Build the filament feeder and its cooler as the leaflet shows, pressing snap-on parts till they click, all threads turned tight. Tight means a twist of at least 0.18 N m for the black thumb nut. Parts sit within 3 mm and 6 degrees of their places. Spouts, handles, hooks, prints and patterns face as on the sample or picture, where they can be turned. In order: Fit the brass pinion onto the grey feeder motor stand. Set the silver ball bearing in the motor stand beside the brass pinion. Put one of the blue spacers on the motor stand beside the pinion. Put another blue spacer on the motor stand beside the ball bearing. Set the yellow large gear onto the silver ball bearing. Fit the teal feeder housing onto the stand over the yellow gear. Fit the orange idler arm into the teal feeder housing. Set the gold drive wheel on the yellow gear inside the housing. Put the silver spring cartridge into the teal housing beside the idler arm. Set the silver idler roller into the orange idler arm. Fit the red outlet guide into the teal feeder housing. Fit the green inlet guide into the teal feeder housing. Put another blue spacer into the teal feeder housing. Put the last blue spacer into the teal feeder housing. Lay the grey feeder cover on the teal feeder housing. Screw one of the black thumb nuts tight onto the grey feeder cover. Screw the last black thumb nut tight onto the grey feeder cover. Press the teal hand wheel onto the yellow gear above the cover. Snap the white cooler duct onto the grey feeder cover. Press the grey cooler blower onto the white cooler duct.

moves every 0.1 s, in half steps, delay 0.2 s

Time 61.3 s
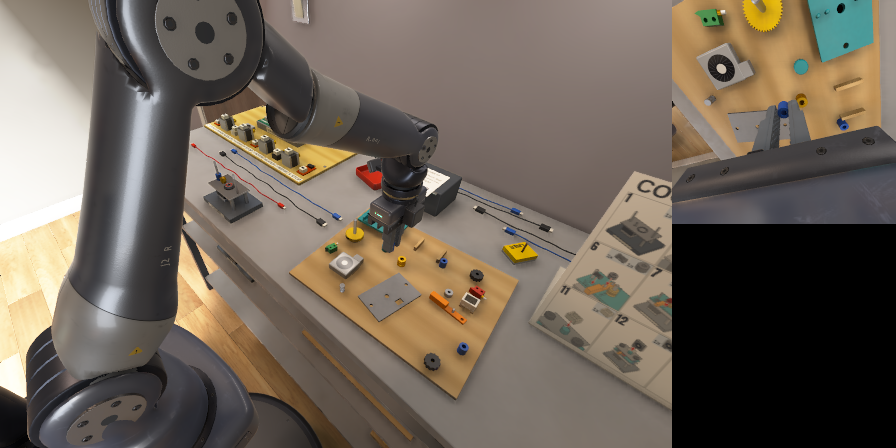C543 R528613354500600499572501569014e474509310

R407474550
R407474548
R409476548
R407476550
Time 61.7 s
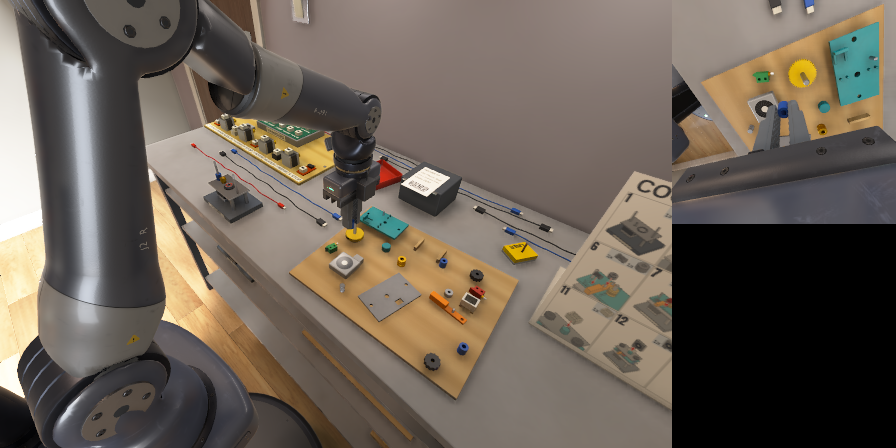C543 R508608365500600499572501570013e462505311

R407476550
R409478548
R409478550502498502500
R409478550
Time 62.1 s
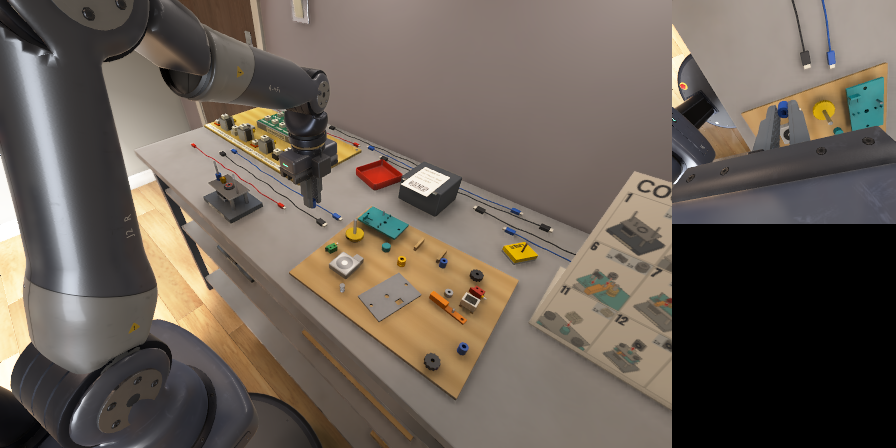C543 R488603377500600499572501570013e453503312

R407480550
R407482550
R407484550
R407486550
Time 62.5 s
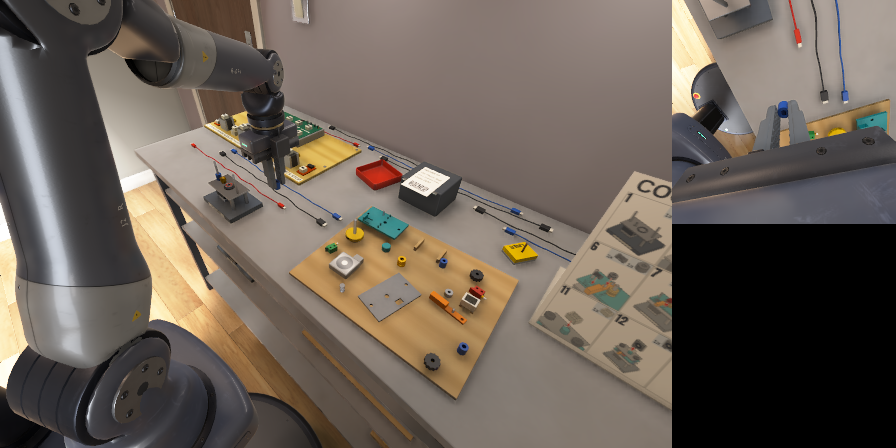C543 R467598388500600499571500570013e446503314

R411490548
R420498544
R439506531
R466510516
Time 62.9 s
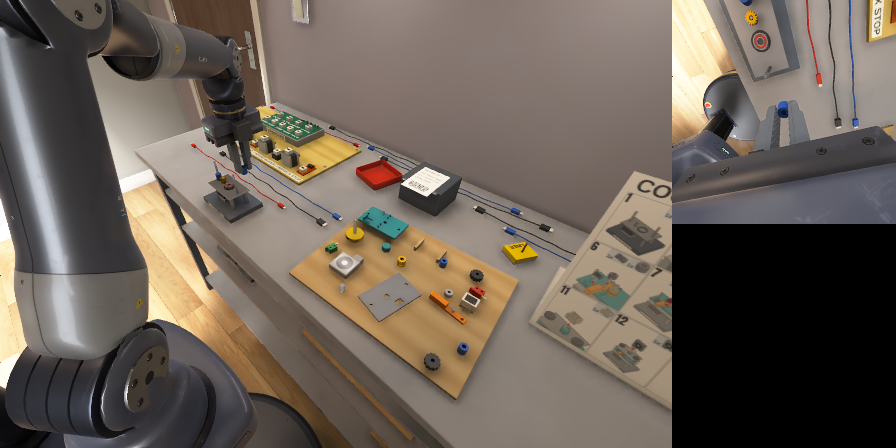C543 R448596400500600499571501570013e440505321

R487508506
hold
R500502498
R502500498500498500500
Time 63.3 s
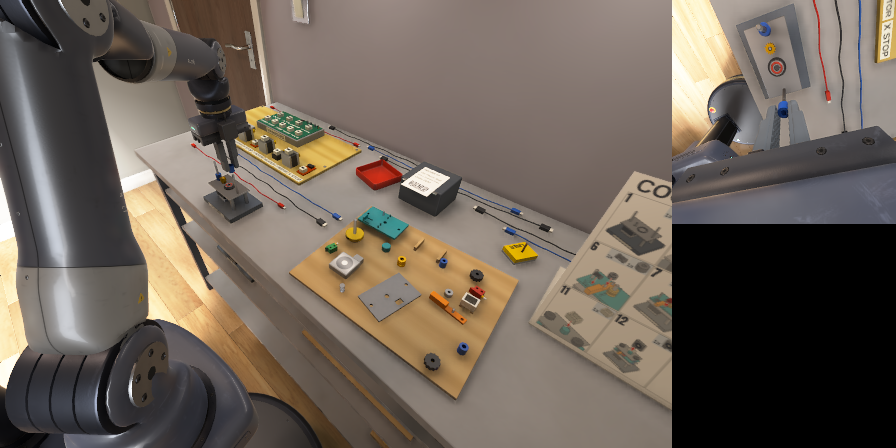C543 R441598403500600499571501570013e437507325

hold
R502498498500500500500
R501502496
R501506496
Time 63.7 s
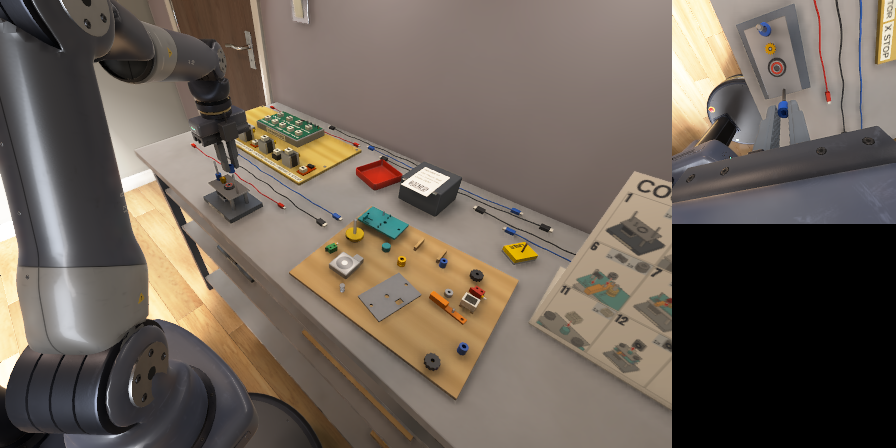C543 R441598403500600499571501571013e437507325

R502508498
R502508498
R500512498
R500518498
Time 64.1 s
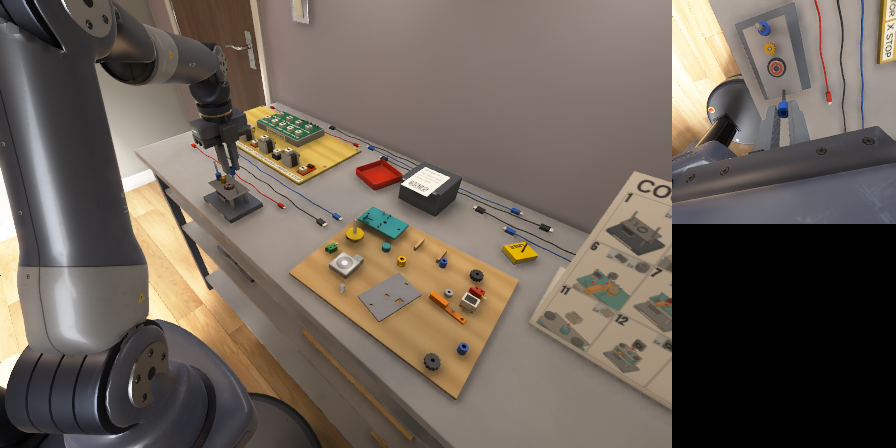C543 R441600403500600499571501571013e437507325

R500528498
R500536498
R500540498
R500540498
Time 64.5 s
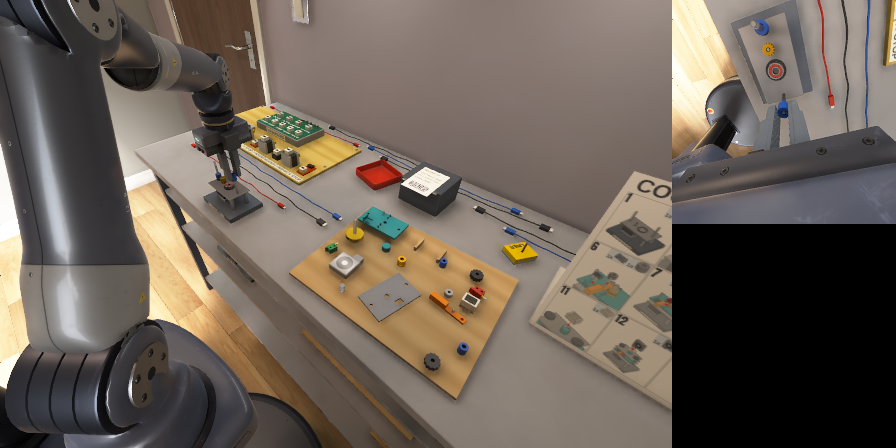C543 R441605403500600499571501571013e437508327

R500532498
R500522498
R502510498
hold
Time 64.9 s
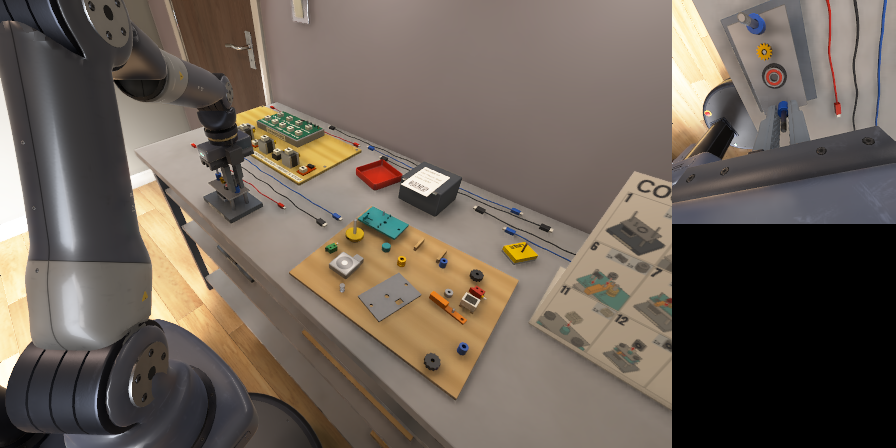C543 R441613403500600499571501571013e437511331

hold
R500502498500500500510
R500502498500500500507
hold
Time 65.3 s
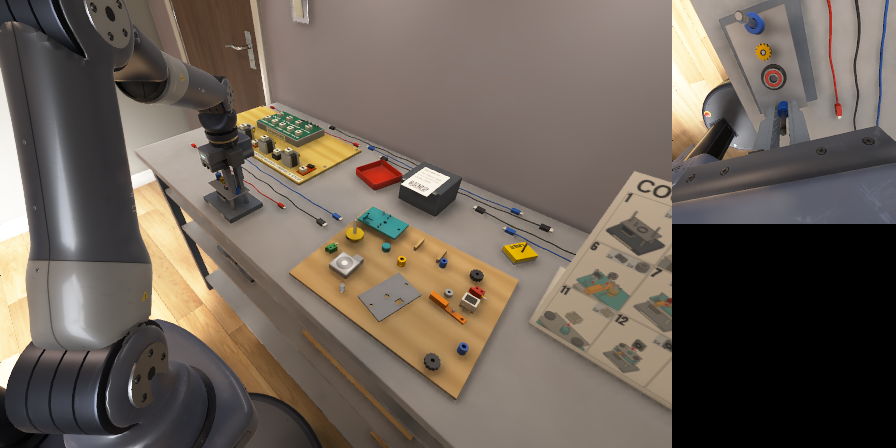C543 R441614403500600499571501571013e437511331

hold
R501490496
R501480496
R502458498
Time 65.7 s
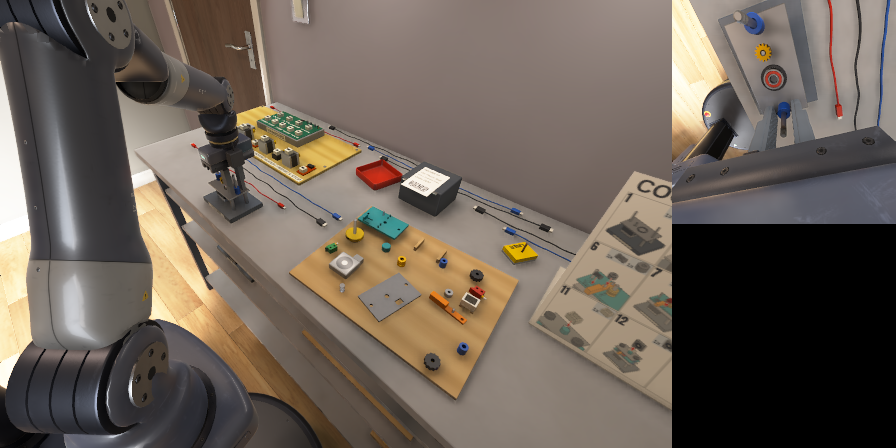C543 R441614403500600499571501571020e437511331

R502432498
R518426489
R549442477
R577472470
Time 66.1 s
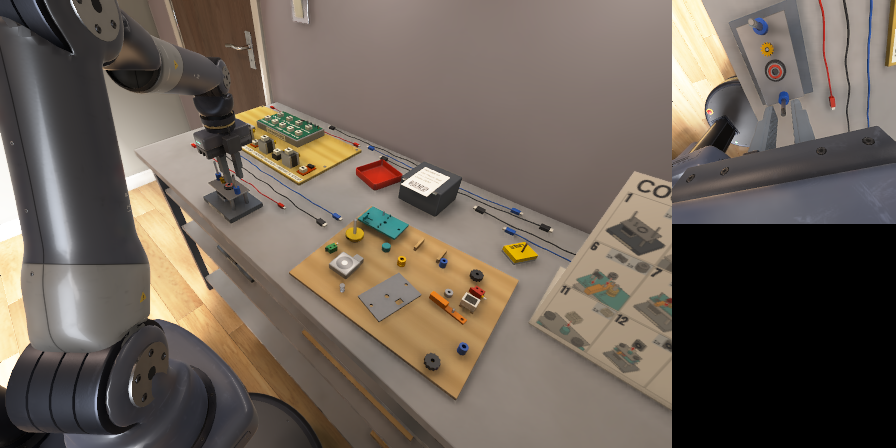C543 R441603403500600499571501571020e437509328

R593498463
R597512459
R599516460
R599518460
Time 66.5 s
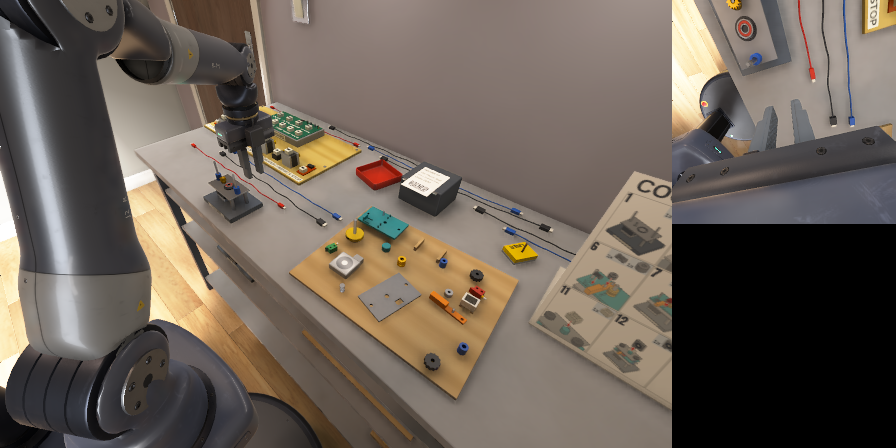C543 R458599396499600499571501571020e442505321

R597520459
R597522459
R597522459
R597524459
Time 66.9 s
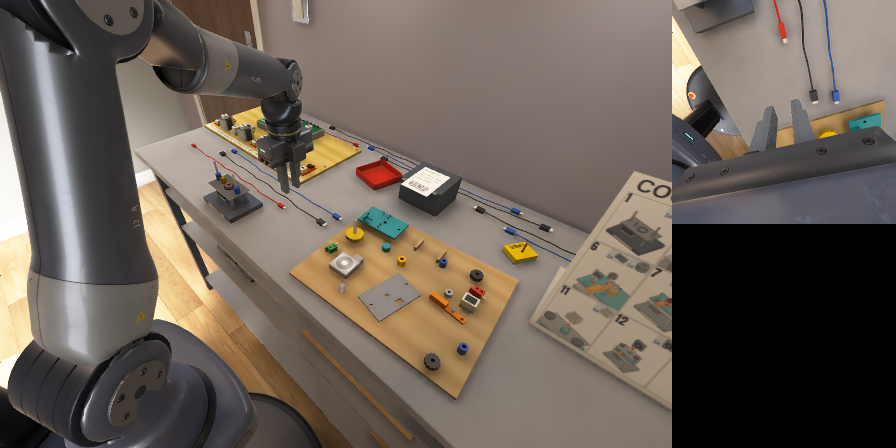C543 R480603387499600500571501571020e450505318

R597524459500498498500
R590520464
R579518468
R562516475
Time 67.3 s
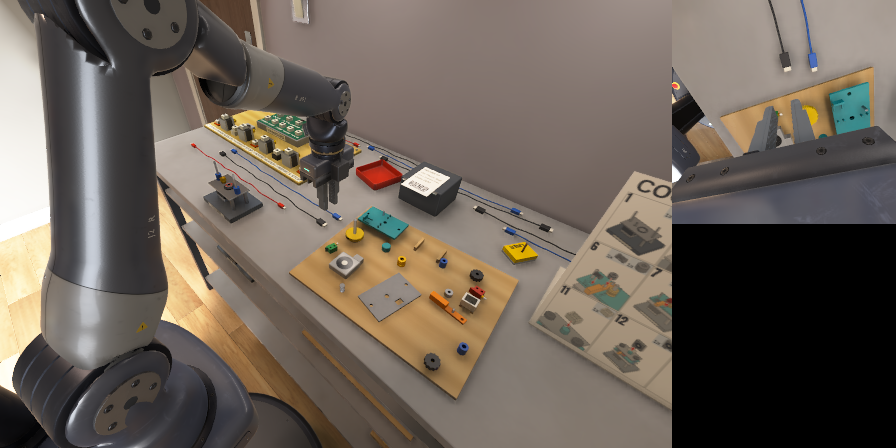C543 R501609378499600500570501571020e459507318

R542510482
R525504488
hold
R500500498
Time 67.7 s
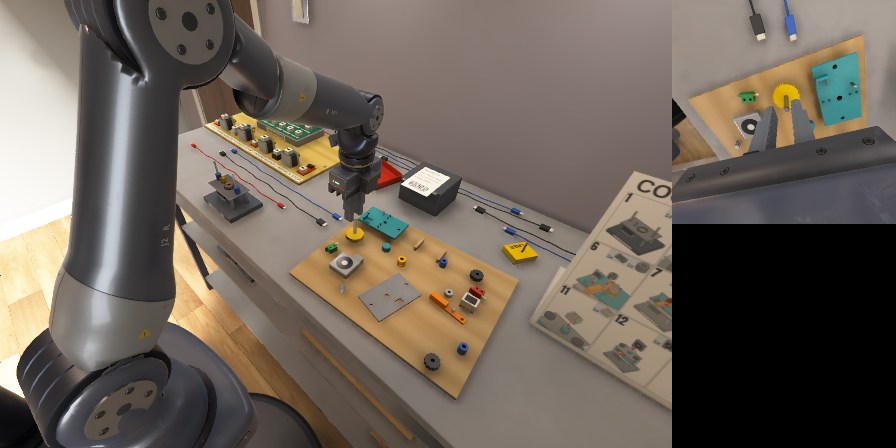C543 R513612373499600500570501571020e466509318

hold
hold
R498514498
R498530498500500502500
R498532500
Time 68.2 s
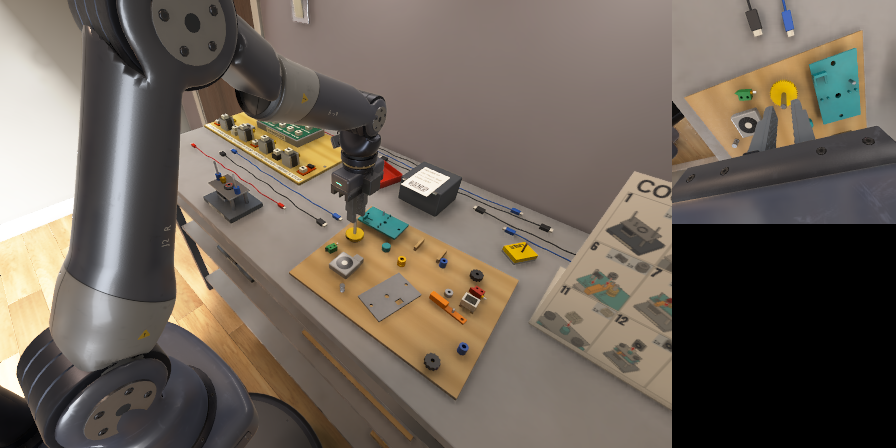C543 R514612373500600500570500571020e466510318

R500524500
R498514498
hold
hold
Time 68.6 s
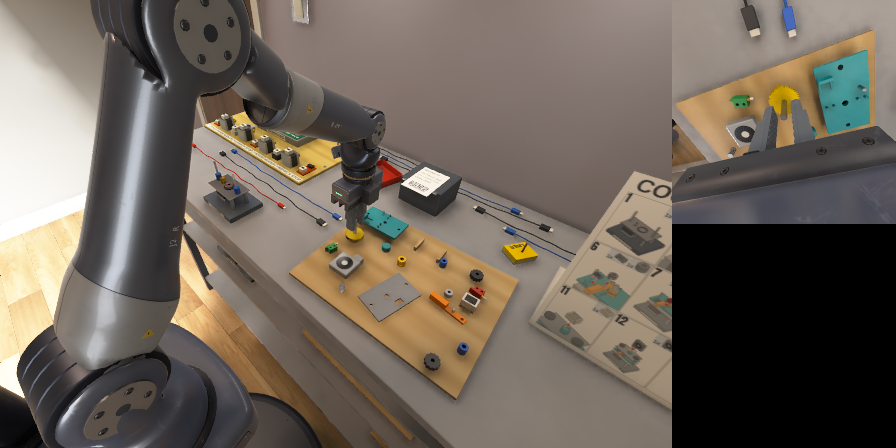C543 R514619373499600499570501571020e468512320

hold
R500498498500500500480
hold
hold
hold
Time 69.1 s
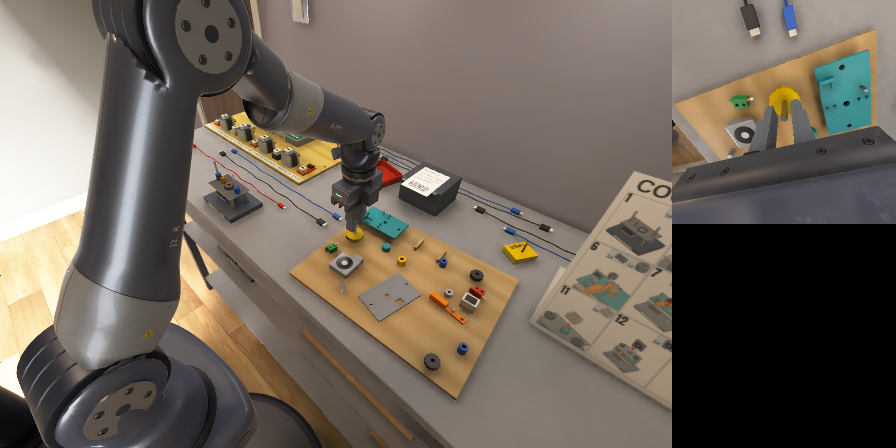C543 R514619373499600499570501571015e469512320

hold
hold
R498492500
R496482501
R480468508
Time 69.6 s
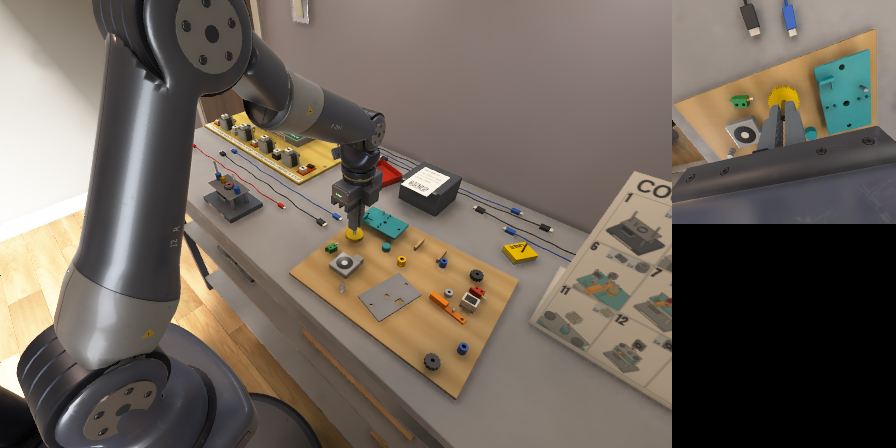C543 R514619373499600499570501571006e469512320

R452454519
R429448529
R416452535
R409456538
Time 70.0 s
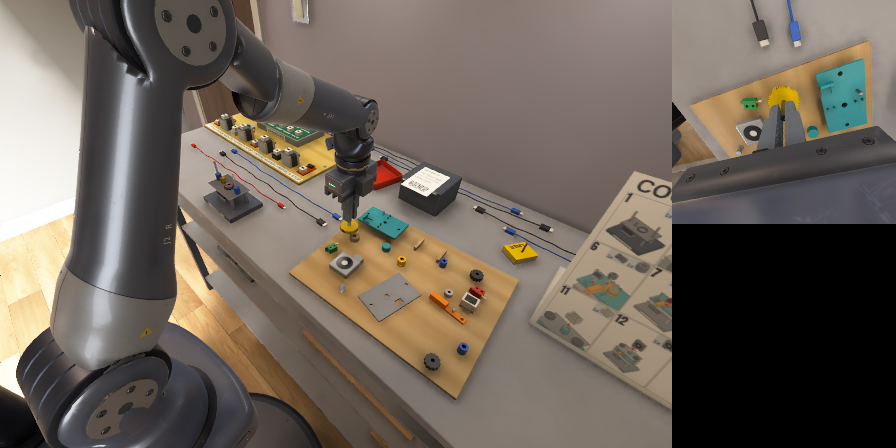C543 R509612376499600499570501571006e464509319

R407458539
R407462541
R407464541
R405464541
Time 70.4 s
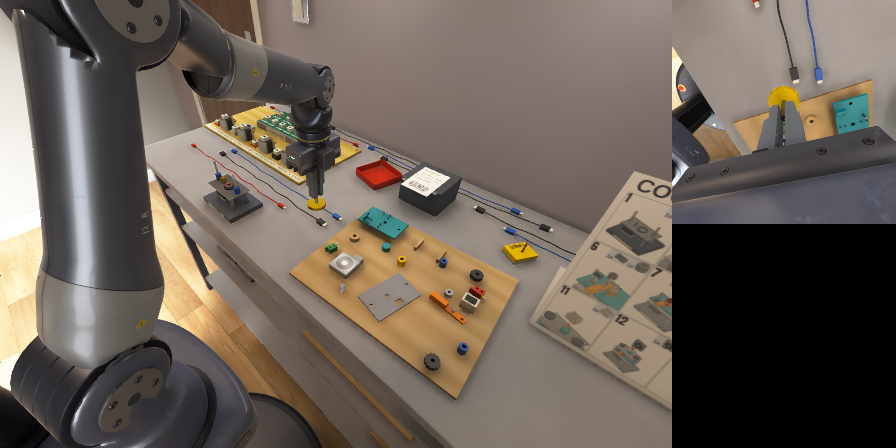C543 R489603384499600499570501571006e454506318

R405466541
R405468541500502500500
R405470541
R403472541
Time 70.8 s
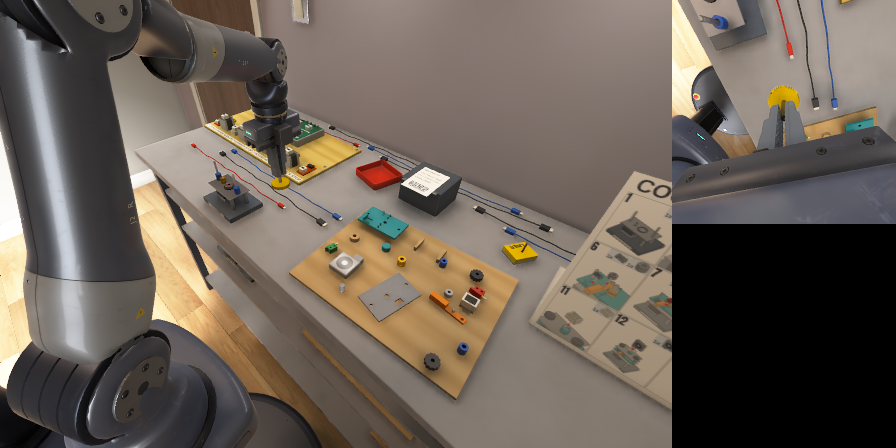C543 R468595394499600499570501571006e446505319

R403474541
R409488540
R416508537
R440534525
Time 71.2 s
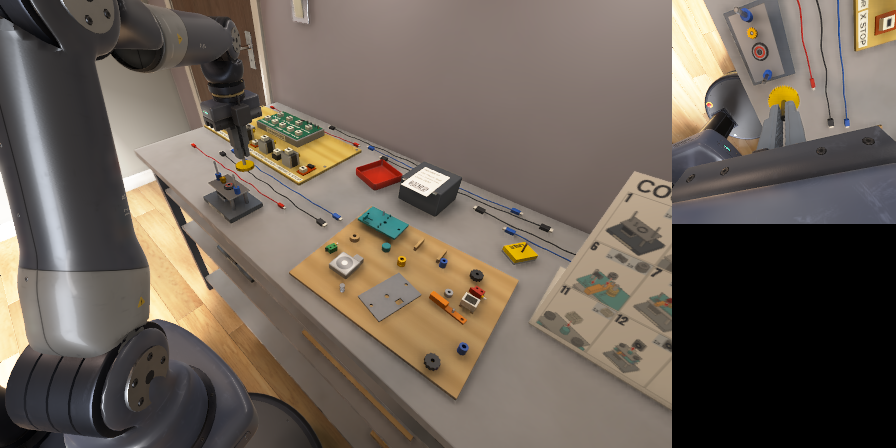C543 R447589404500600499571501571006e439506324

R473560511
R496562501
R503544496
R503520496
